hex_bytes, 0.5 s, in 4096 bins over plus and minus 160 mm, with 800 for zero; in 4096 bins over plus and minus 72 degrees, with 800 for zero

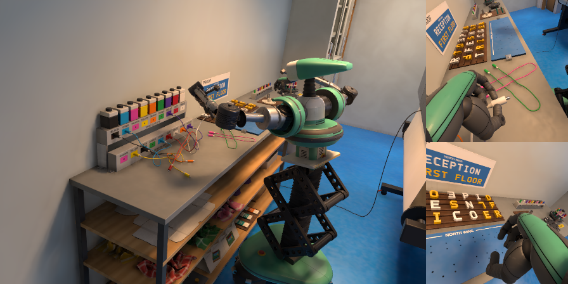R 474 536 2203, -24 97 9, -32 -17 93, 13, tips 17 27 106, 17 67 107, 6 43 74, -10 40 66, -21 39 60. L 70 596 1745, 39 92 -11, -27 0 -96, 1, tips 18 -37 106, 18 -60 108, 6 -46 62, -10 -44 56, -22 -42 50. Base. Camera 756, 4 39 92, 100 -9 0

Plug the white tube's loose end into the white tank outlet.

800800800800800800DC98008008008008008008008008008008008008008008006A170478C97E7F748EFFF80C7A97B98168507C1800800800800800800800800800800800800
